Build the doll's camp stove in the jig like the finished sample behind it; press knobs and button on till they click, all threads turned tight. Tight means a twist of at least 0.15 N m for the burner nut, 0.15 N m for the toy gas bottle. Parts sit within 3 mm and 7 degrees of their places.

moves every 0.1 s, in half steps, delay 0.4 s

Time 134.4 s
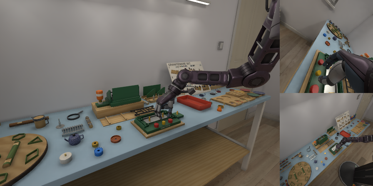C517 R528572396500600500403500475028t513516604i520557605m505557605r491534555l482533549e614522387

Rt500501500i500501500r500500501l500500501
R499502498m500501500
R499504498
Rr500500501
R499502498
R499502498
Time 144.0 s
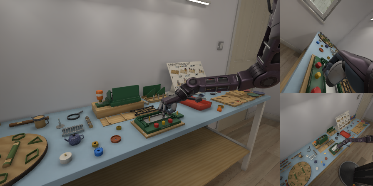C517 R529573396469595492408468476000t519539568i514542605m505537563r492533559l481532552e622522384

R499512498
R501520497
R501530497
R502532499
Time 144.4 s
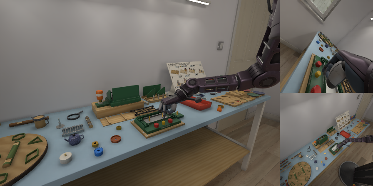C517 R529574396469595492408468476000t518537567i515539604m505537563r492534556l481532550e622522384

R507532500
R506534501i500502501
R499534503i500502501
R494532499
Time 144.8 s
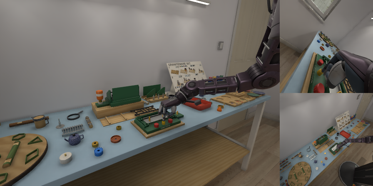C517 R528577396469595492408468476000t518537567i515539604m505537563r492534556l481532550e621523383

R495534496
R498542494i499500500
R502558496
R504566499
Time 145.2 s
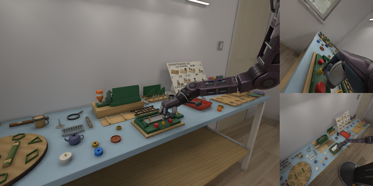C517 R529577396467594492409466476000t518537567i514542605m505537563r492534556l481532550e620523383

R495504503499500498500
Ri499502501
Ri500498500
Ri500499500
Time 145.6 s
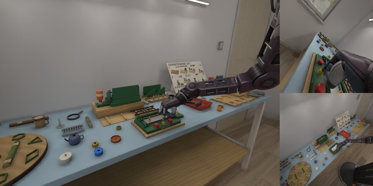C517 R529577396466594492409465477000t518537567i514540604m505537563r492534556l481532550e619523383

R503502493
hold
R501498497502500499500
R505488494502500496500
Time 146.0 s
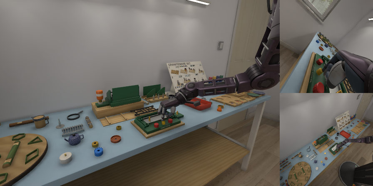C517 R527577397466594491409465477000t518537567i515540604m505537563r492534556l481532550e620523383

R510480493504498495500
R508482494502498496500
hold
hold
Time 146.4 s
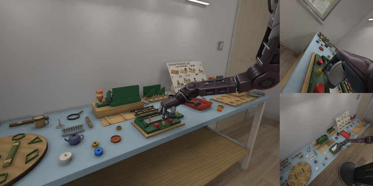C517 R528577397466594492409465477000t518537567i514540605m505537563r492534556l481532550e620523383

hold
hold
hold
R497500499
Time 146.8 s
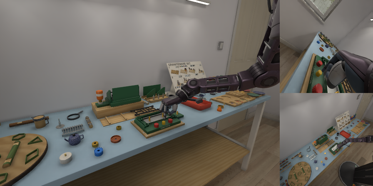C517 R530574396469595493409468475000t518537567i515540604m505537563r492534556l481532550e623522384

R496498501
R493496500502500492500
R493494497504500481500
R491490494509500467500
R491488494511500459500
R491488494512500460500
R492490496507502468500
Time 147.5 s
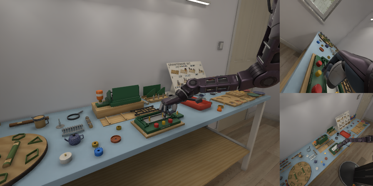C517 R529574396470595493408469475000t518537567i515540604m505537563r492534556l481532550e622522385

R496494498505502482500
hold
hold
hold
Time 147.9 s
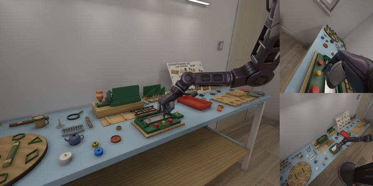C517 R529572396492600499404492474000t518537567i515540604m505537563r492534556l481532550e617521388

hold
hold
R499502496
hold
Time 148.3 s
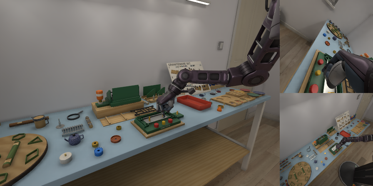C517 R528571396500600501403500475000t518537567i515540604m505537563r492534556l481532550e614521389

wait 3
Rt500500507i499508502m500500503
Rt498493525i500524504m499504519
Rt496473536i500538503m499521536l501500500
Rt496457529i504538500m500541537
Rt497460514i505530496m501543525
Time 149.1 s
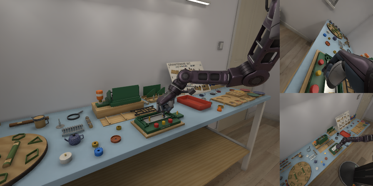C517 R528572395500600501403500475000t518537567i514540604m505537563r492534556l481532550e614522389

Rt499474501i502518496m501531508
Ri503509498m501519501
Rt500496499
Rt500504501i502497501m500497500
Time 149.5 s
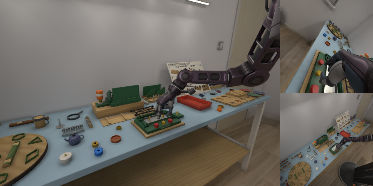C517 R528572395500600501403500475034t514516602i515572608m504554597r492534556l482532550e614522389

Rt500511501i501486501m500489500
hold
Rt500512500i500490500m500489500
Rt499510499i500491499m500489499
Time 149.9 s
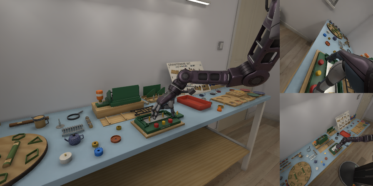C517 R528572395500600501403500475080t513491604i519588605m505588606r492534556l482532550e614522389

Rt499511500i500490500m500488500
Rt500512500i500489500m500488500
Rt500512500i500489500m500489500
Rt500509500i500494500m500494500
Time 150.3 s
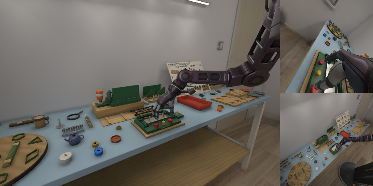C517 R528572395500600501403500475058t513504605i520574606m505575606r492534556l482532550e614522389

Rt500503500i500495500m500496500
Rt500499500i500499500m500499500
Rt500501499i500497499m500497499r500500499l500501499
Rm500499500r500499500l501500500
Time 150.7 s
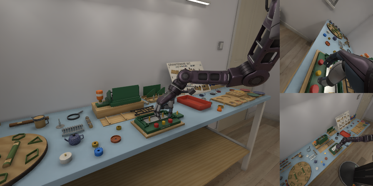C517 R528572395500600501403500475034t513516605i520562606m505562606r492534556l482532550e614522389

R499502498t500502500m500499500r500500499l501500499
Rt500501500r500500499
R499504498
Ri500501501r500500501l500500501
R499502498
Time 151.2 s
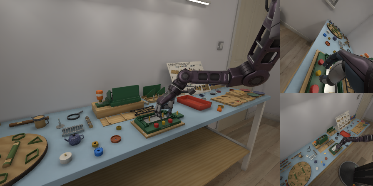C517 R528572395500600501403500475024t512520604i520556605m505557605r492534555l482533550e614522389

R499502498
hold
R499502498
R499502498
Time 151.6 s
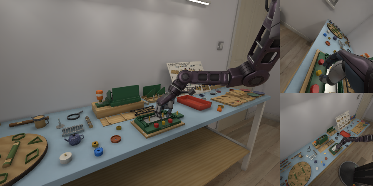C517 R528572395500600501403500475023t513521604i520557605m505557605r492534555l482533550e614522389

R499504498
hold
R499502498
R499502498
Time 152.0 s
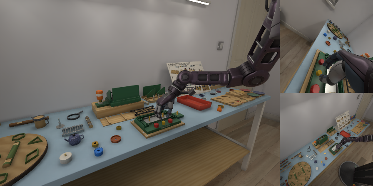C517 R528573395500600501403500475023t513521604i520557606m505557605r492534556l482533550e614522389

hold
R499502498
R501504497
hold
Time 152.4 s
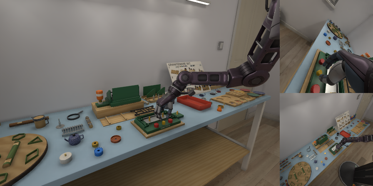C517 R528573395500600501403500475023t513521604i520557606m505557605r492534556l482533550e614522388

R501506497
R500512500
R500522500
R499526498
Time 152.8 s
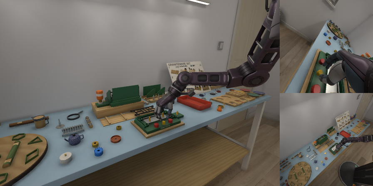C517 R528574395500600501403500475023t513521604i520557606m505557605r492534556l482533550e614522388

R499526498
R499516498
R499508498
hold
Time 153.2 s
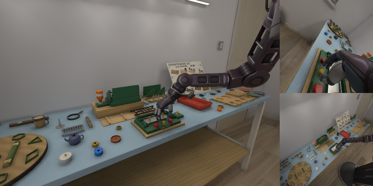C517 R529577395500600501403500475023t513521604i520557606m505557605r492534556l482533550e613522388

Rt500502501i500495500m500496500
Rt500504501i500494500m500495500
Ri500494500m500495500
Rt500506500i500494500m500495500
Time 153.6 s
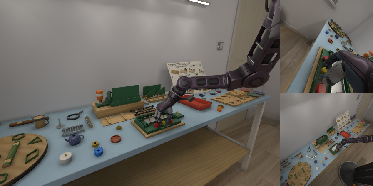C517 R528580395500600501403500475023t513521604i520557606m505557605r492534556l482533550e613523387

Rt500506500i500494500m500495500
Rt500506500i500493500m500495500
Rt500501499i500499499m500494499
Rt500505498i499496498m500499499r500500499l500500499
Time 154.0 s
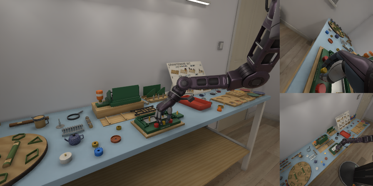C517 R528580395500600501403500475013t513525605i520551606m505552605r492534556l482533550e613523387

hold
R500498500r500500498
R500496500l500501499
R499494498
